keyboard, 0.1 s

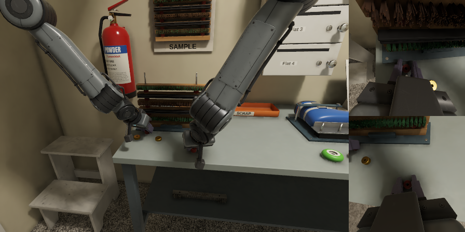R 61 382 566, -8 74 66, 99 0 12, 26. L -132 381 709, 26 74 61, 92 0 -39, 26. Base. Camera 402, -1 41 91, 100 3 0

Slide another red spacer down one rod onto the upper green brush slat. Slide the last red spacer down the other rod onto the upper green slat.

R> x15 L> x15
